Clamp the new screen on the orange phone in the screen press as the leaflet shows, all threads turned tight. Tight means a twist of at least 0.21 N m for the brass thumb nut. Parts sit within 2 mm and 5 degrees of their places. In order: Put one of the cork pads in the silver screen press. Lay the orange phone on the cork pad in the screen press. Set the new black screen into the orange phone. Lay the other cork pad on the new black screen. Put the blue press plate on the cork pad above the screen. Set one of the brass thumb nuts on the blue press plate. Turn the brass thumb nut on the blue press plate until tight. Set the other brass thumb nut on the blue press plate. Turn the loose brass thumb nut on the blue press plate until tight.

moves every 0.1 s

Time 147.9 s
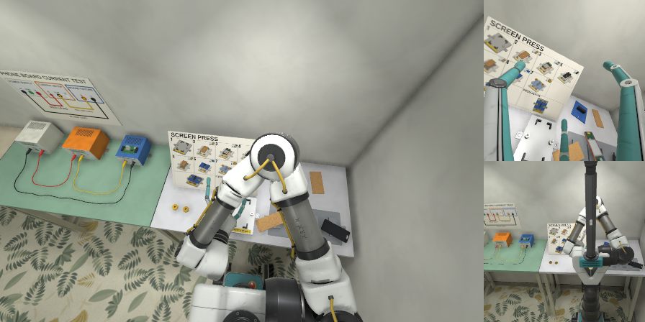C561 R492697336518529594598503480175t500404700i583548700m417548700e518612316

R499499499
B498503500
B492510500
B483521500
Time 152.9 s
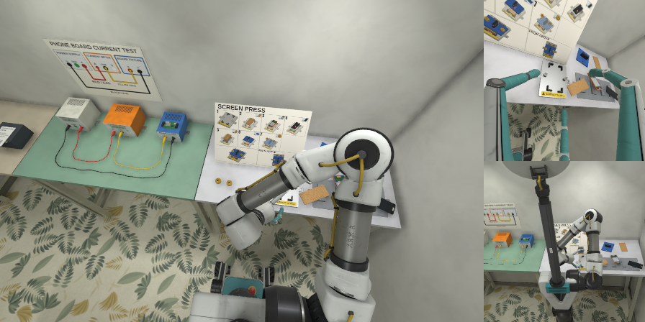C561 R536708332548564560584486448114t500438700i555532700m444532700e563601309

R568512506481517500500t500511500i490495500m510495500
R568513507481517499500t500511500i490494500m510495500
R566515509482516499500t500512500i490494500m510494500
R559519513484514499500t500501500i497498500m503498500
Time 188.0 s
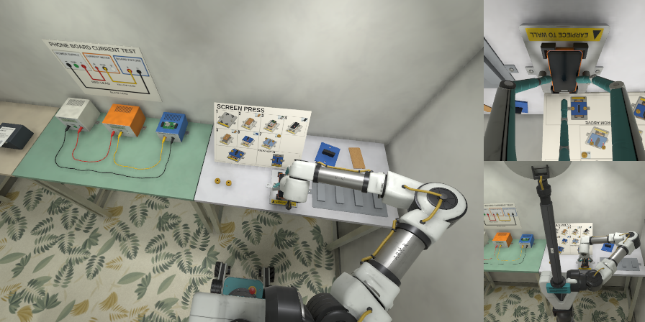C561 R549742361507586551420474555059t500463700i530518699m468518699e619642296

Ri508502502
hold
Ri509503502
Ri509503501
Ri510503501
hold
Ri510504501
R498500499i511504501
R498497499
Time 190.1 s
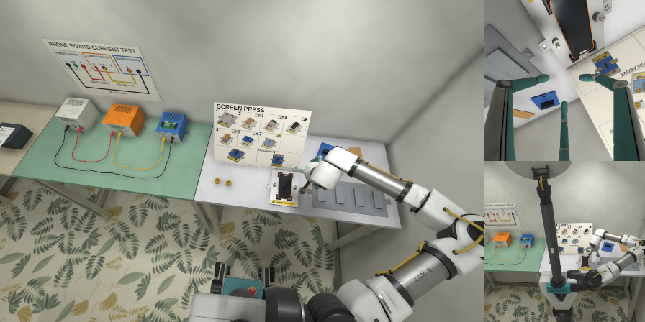C561 R572729370506584553465452580072t500457700i537521699m464521699e632644277

R572493526505532522500e521517458
R572496525505531521500e516515464
R572499526504530521500
R572500526504530521500
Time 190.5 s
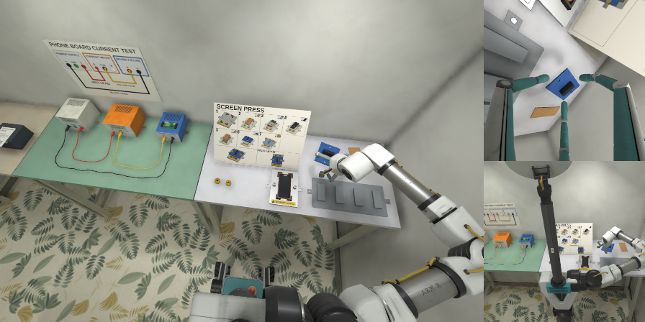C561 R597728379504583555510445583072t500457700i537521699m464521699e638649265

R572502526504531521500
R572505526504531522500
R571508525504532523500
R568511524504532523500
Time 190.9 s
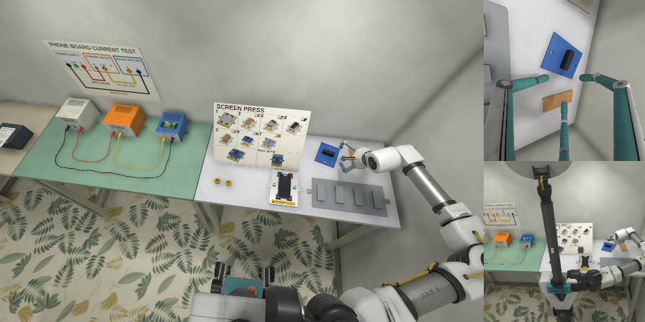C561 R622731389503582557554451569072t500457700i537521699m464521699e639654261

R563513522504531522500
R552513518504528520500e497509511
R540513514504524517500
R527509509503518513500
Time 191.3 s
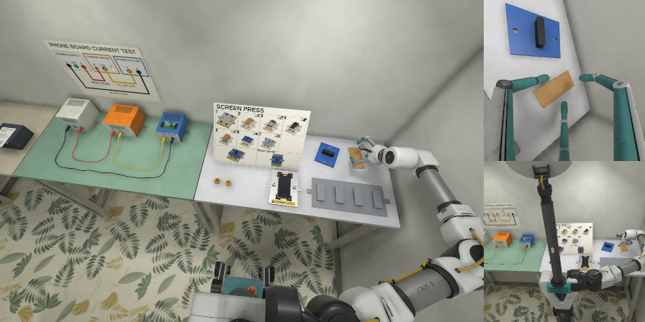C561 R640736396502580559582465545072t500457700i537521699m464521699e638657264

R516507505502512509500
R507503502
hold
R499498499500501500500
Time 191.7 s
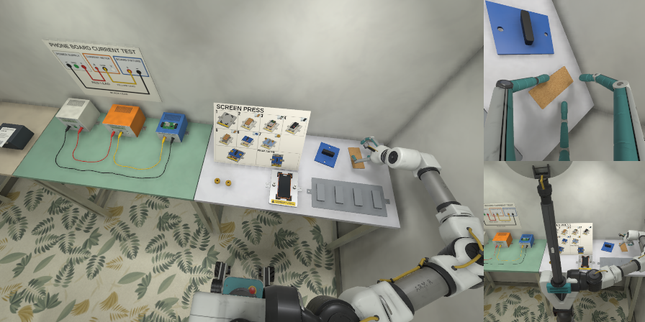C561 R643738397502580560588470538072t500457700i537521699m464521699e638659266

hold
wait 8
R498498498
hold
hold
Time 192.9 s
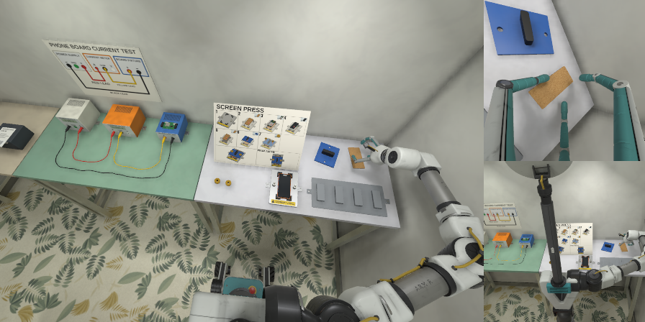C561 R643737397502580560588470538072t500457700i537521699m464521699e638659266

R498498499
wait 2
R498503501
R498508502
R499513504
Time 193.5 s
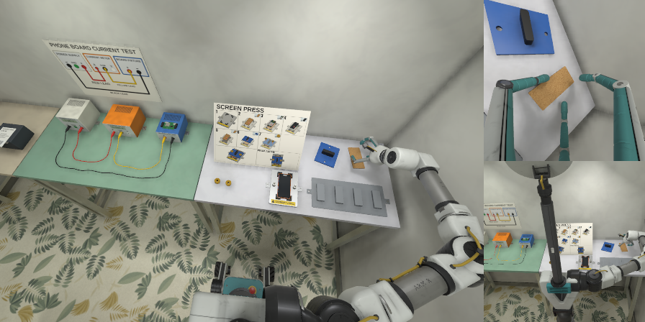C561 R643740397502580560588470538072t500457700i537521699m464521699e638659266

R499516505501499500500
R498517504
R498515502
R498511500
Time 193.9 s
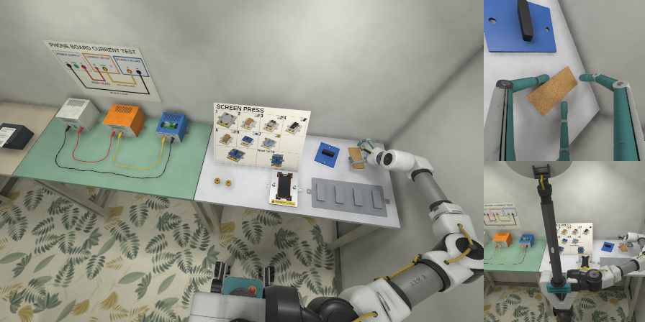C561 R643746399501580560587470538072t500457700i537521699m464521699e637662269

R498507499
hold
Rt500503500i498499500m502499500
R499499498t500508500i493496500m507496500
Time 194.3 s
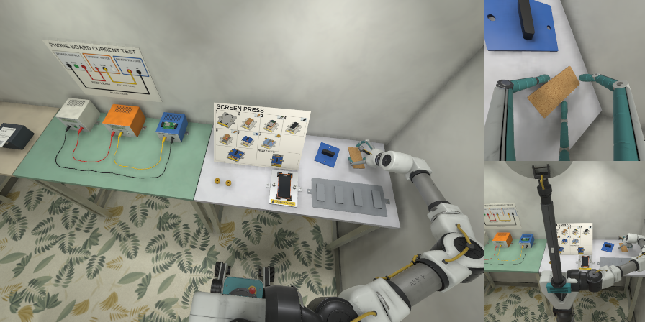C561 R643747399501580560587470538069t500459700i536521699m464520699e637663269

Rt500512500i490494500m510494500
R499499498t500512500i490494500m510494500
R498499497t500502500i498499500m502499500
R498500497t500504499i496498499m506495499
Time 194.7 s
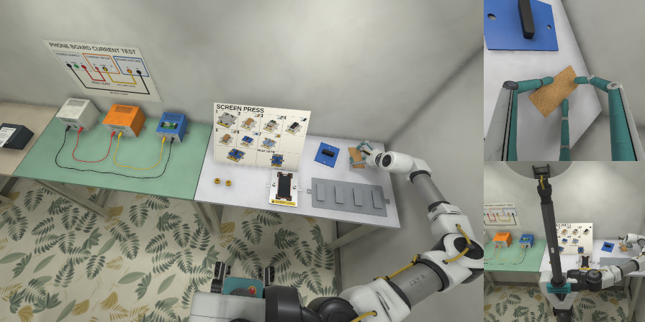C561 R643747399501580561587470538053t500467700i527515699m470520700e637663269

Rm506494498
Rt500504499
hold
R499496498
R499492498
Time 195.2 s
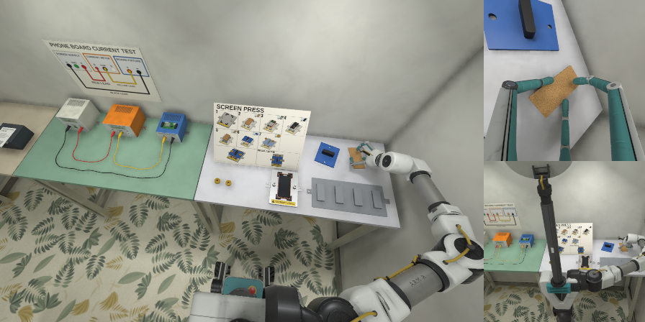C561 R643748398501580560587470538051t500468699i524514698m471520699e637663269

R499486499
R498482499
R497481499
R498483499
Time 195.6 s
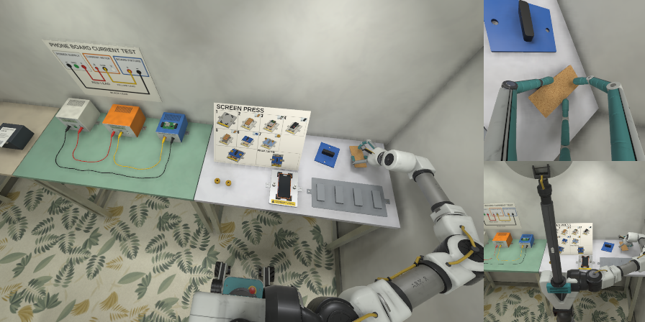C561 R643743398501580560587470538051t500467699i524514698m471520699e637661267

R498485499
R498489499
R498493499
hold
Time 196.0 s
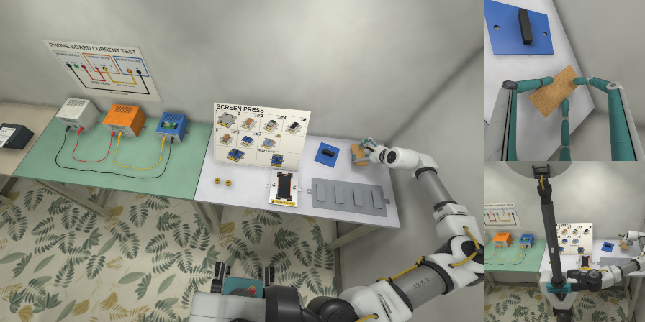C561 R643739398501580560587470538051t500467699i524514698m471520699e637660267

R499497499
hold
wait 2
R491491496500501500500
R482483492
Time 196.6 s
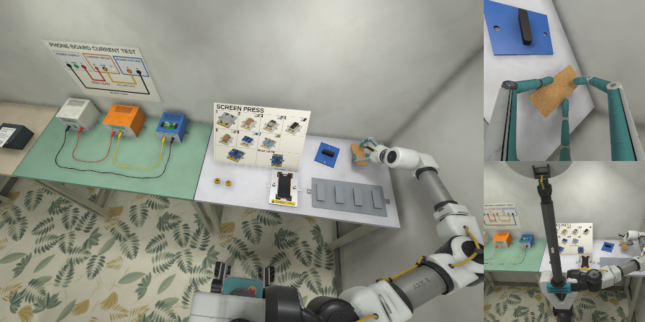C561 R642739398501580560587470538051t500467699i524514698m471520699e637660267

R467472486500502500500
R454467480499502500500
R441466475499503500500e505484485
R433469472499503500500e504485488
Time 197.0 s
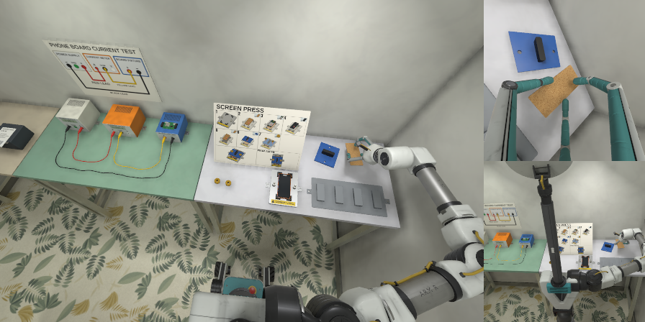C561 R629729393503580560588470536051t500467699i524514698m471520699e639655261

R428475470499503500500e501487491
R426481469499503501500e500490497
R426488468499503501500e499491501
R425493468
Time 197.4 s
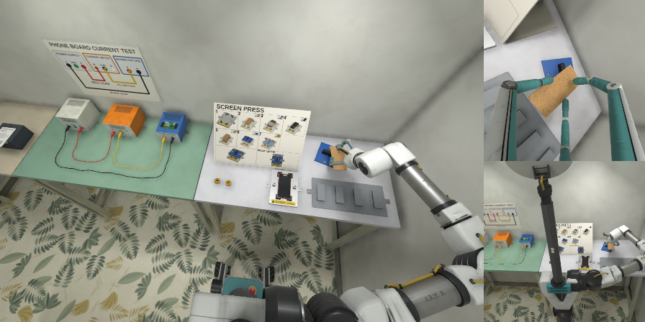C561 R605722382505580560590470533051t500467699i524514698m471520699e639650260

R424497469500502500500
R424502469500503500500
R425508469499503500500e487492533
R426514469499503501500e483491539
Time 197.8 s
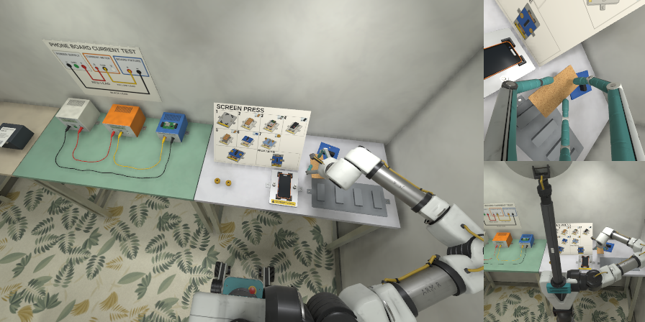C561 R579723372507580560591470530051t500467699i524514698m471520699e637647268

R429519470499503501500e478492545
R434524472499503501500
R444526476
R455525480500502500500
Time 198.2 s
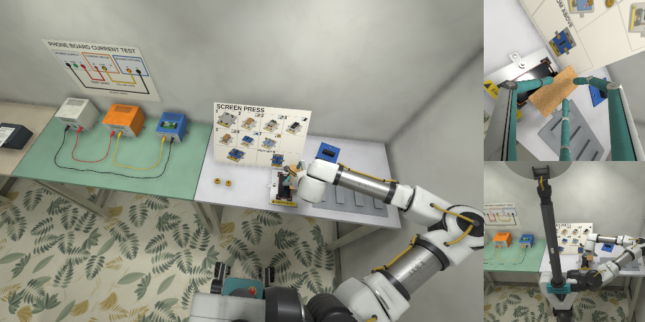C561 R557730362508581559592471527051t500467699i524514698m471520699e628645284

R468521485500502500500
R478516490
R487510494
hold
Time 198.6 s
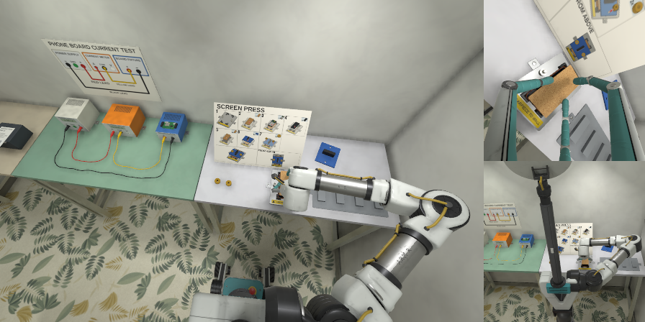C561 R548736358509581559592471525051t500467699i524514698m471520699e622647293

hold
R499499499
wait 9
R499499499
hold
hold
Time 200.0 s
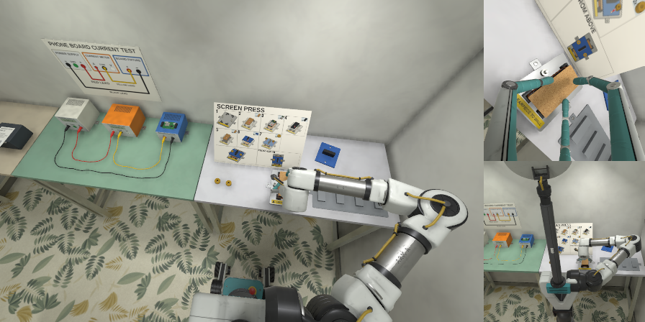C561 R548737358509581558592471526051t500467699i524514698m471520699e622647294

R500502499
R500505499501500500500
R500507499
R499507499
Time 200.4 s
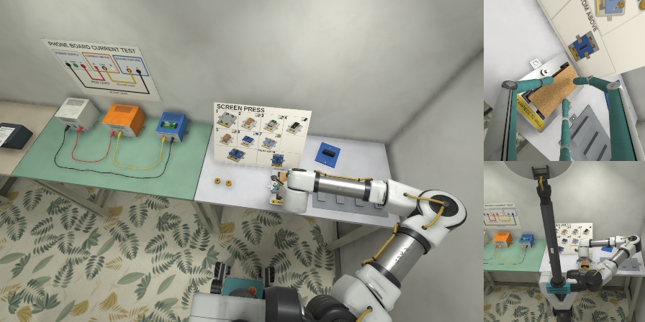C561 R548739358509580559592471525051t500467699i524514698m471520699e622648294

R499505499
R499504500
R499503500
R499502499
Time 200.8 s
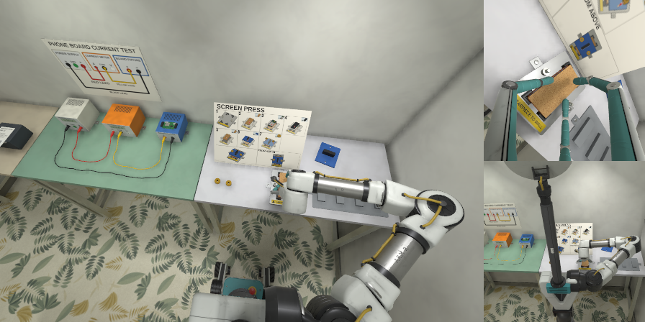C561 R548740358509580559592471525051t500467699i524514698m471520699e622650294

R499501499
hold
R499499500t500501499i502501500m503495499
R499498500t500496500i507504501m498498500
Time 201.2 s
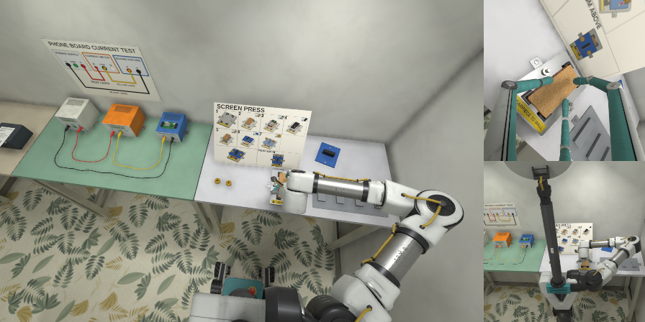C561 R549741358509580559592471525052t500467699i525514698m471519699e622650294

R499498500t500493500i510506501m495500500
R499498500m494501501
R499498500
Rm498501500
hold
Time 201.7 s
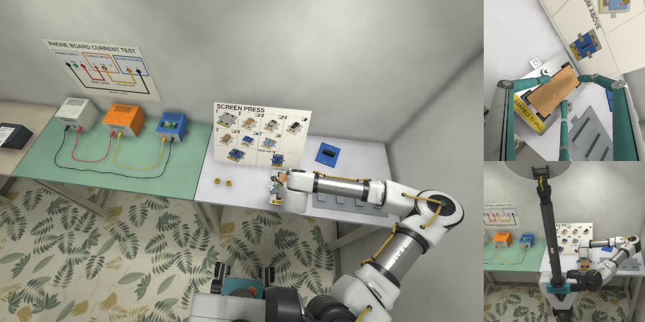C561 R549740358509580559592471525066t500460699i534520699m465520700e622650294

hold
R499496499
R499492499
R499487499
R499483499
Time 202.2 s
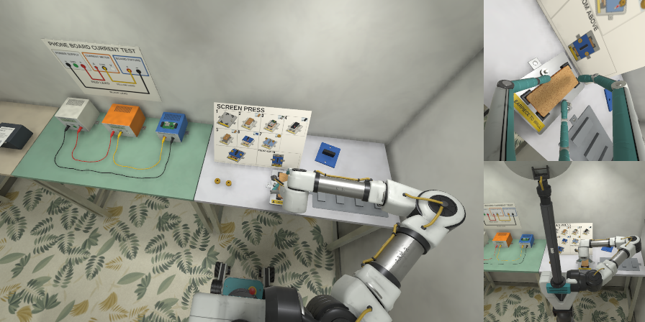C561 R549739358509580559592471525066t500460699i534520699m465520699e622649294

R499480499e504490493
R499480500500501501500t500502500i498499500m502499500e505489493
R502483502499504504500t500508500i493496500m507496500
R506489505498509509500t500512500i490494500m510494500
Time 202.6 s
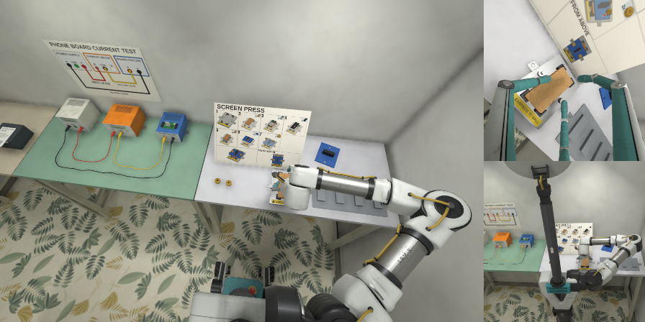C561 R549733359509580559593472524062t500463699i532519699m467519699e623646293

R514491510497517515500t500512500i490494500m510494500
R522492515495525521500t500501500i499499500m501500500
R529491520494531525500t500510497i487492496m514492496
R535491525493534527500t500502500i498499500m502499500
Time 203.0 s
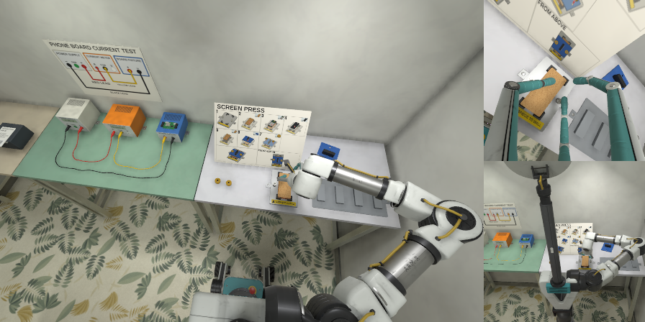C561 R555731363505585552600494500041t500473699i523513699m476514699e628649286

R539492528492536527500t500503501i497498501m503498501
R543493530491537527500t500502500i497498500m504498500e512509480
R545495531490538526500t500518494i477487491m524486491e507507488
R546496533490539525500t500504499i495497499m505497499
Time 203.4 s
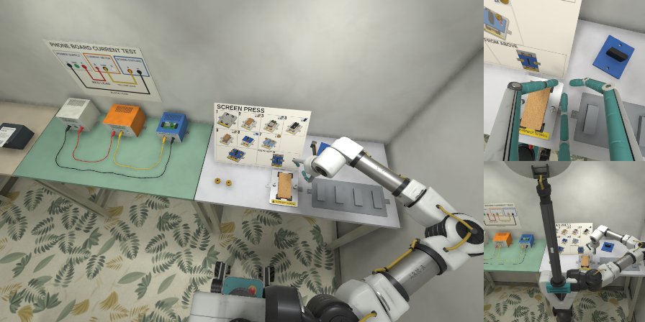C561 R569730373497591542587523457018t500482697i512507697m488507697e632652279

R547499533489540523500t500495503i507504503m493504503
R547499534488540522500t500489504
R547502533487540521500i508505502
R546503532487540519500
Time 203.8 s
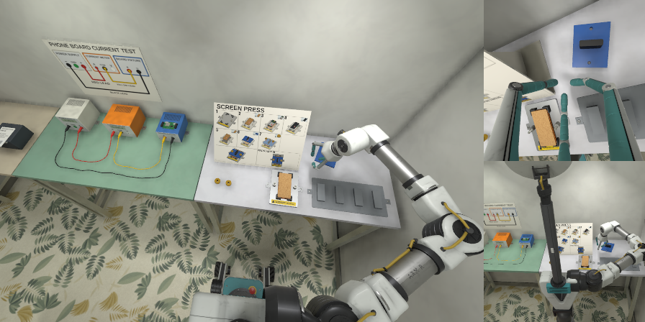C561 R585730384489594531549532419031t500477699i519511699m481511700e631654281

R545505531486541518500m499501500
R542507530485541517500
R538509527484540515500
R534510524485537513500
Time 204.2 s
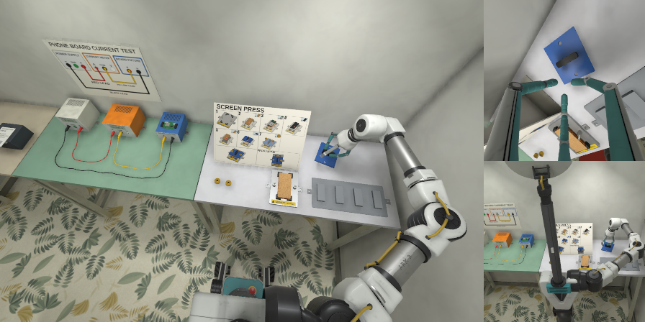C561 R600733394481596520498520402033t500477699i520511699m480511700e625658290

R528509519486533510500
R521508514488528508500
R514506509491521506500
R509504506494514504500
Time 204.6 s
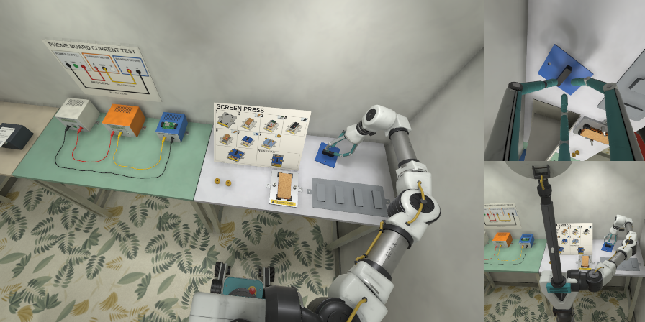C561 R608736399476596513463503407033t500477699i520511699m480511700e617661300

R505502502497508501500
hold
hold
hold
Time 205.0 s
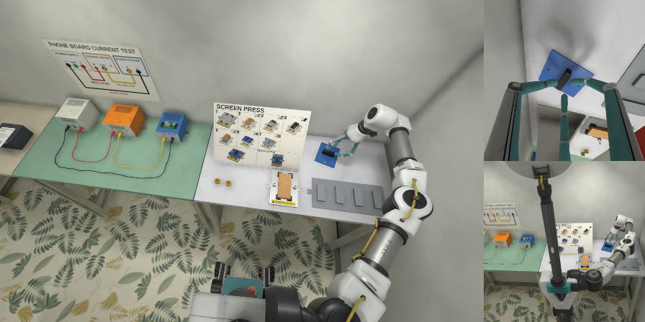C561 R609737400475596512456500410033t500477699i520511699m480511700e615662302

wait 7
R498498498
hold
hold
hold
R496502499
R495507499
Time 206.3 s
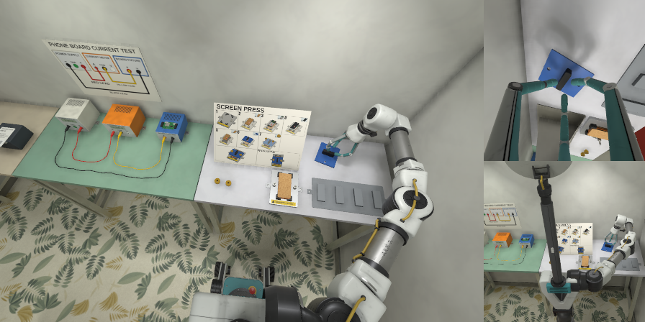C561 R609737400475596512456500410033t500477699i520511699m480511700e615662302

R493513499
R492516500
R493517499
R495516499
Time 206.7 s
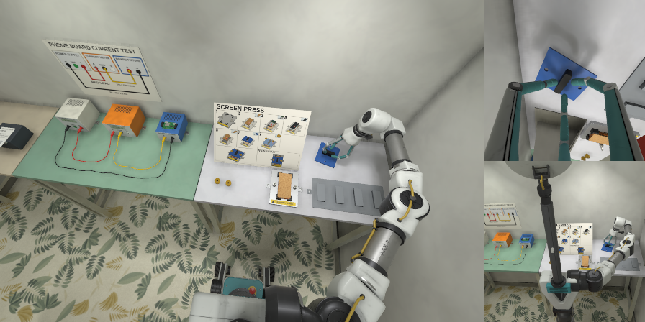C561 R607743400475596511456500410033t500477699i520511699m480511700e614664302

R497511499
R498507499
hold
R499501498
